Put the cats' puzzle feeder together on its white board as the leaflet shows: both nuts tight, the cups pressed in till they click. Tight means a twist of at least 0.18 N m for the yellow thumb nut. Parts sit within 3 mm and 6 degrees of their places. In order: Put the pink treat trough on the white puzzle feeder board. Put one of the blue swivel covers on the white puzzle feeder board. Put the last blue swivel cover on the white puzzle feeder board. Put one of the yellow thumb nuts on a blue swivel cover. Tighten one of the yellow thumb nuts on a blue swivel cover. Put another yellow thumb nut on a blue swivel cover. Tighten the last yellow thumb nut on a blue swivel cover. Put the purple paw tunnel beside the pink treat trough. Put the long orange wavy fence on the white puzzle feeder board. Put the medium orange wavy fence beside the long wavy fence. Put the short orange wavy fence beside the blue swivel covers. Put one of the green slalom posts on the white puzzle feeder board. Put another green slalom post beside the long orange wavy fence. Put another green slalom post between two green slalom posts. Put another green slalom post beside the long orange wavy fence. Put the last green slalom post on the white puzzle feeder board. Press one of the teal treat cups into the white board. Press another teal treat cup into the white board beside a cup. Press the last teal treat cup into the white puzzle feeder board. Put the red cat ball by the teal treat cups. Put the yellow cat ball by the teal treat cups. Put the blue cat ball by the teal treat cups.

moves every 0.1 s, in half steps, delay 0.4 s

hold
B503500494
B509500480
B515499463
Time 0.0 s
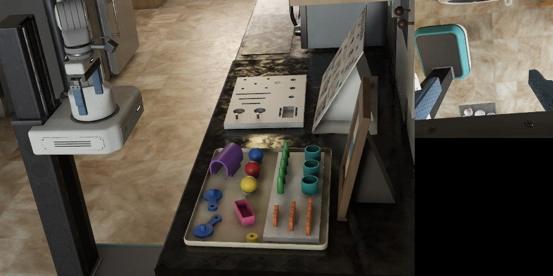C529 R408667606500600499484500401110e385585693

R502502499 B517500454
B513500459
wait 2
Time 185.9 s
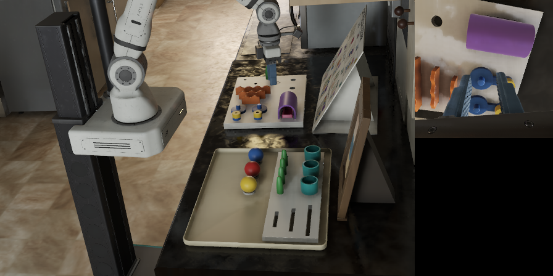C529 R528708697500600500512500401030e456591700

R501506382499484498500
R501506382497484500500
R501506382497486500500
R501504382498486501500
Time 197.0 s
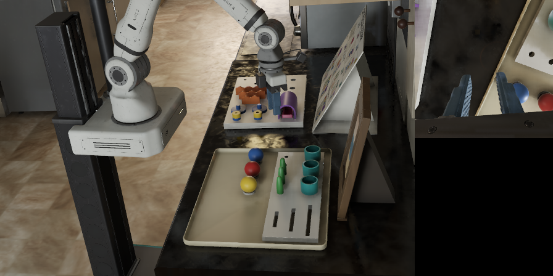C529 R526709650500600500527500404030e458594683

R503518388498488501500
R501526402
R500532437
R501532472499498498500
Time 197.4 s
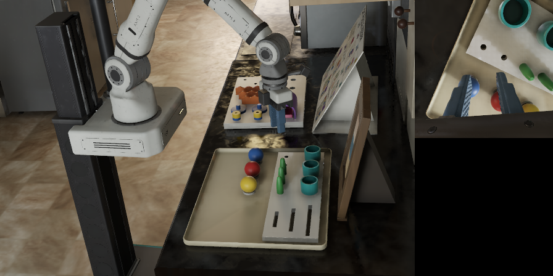C529 R526710626500600500538500407030e462600671

R502518493
R500506500
R500500500
hold
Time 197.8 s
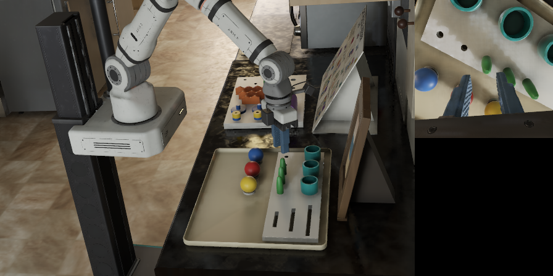C529 R526716609500600500542500409030e467608659

hold
R500508500
R502520499498502501500
R502534499
R500544500
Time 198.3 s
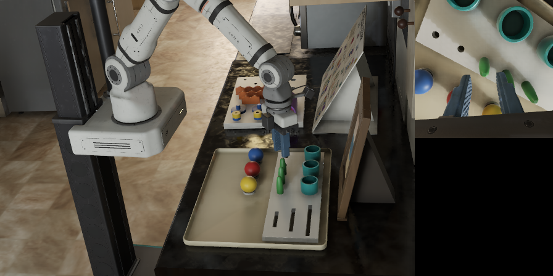C529 R526717609500600500542500409030e467608659

R497548500
R497546500
R500540500
R500528500
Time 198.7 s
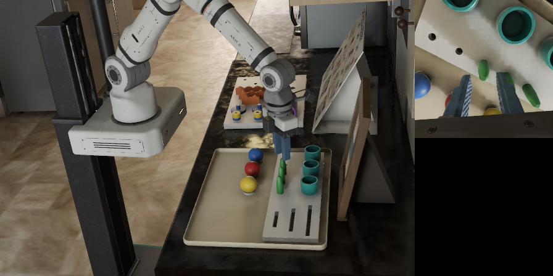C529 R527721608500600499542499409030e468610658

R500514500
hold
hold
R500500500
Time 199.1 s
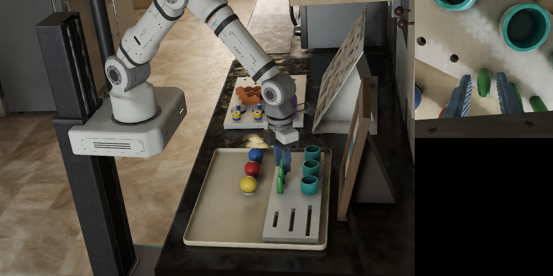C529 R527730608499600499542499409030e471614655

hold
R500500500500500500470
hold
hold
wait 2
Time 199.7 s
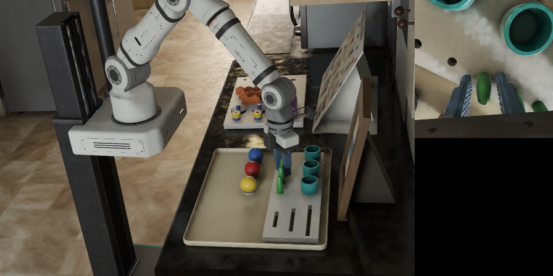C529 R527732608500600499542499409030e472615655

hold
hold
R498498501
R498492501
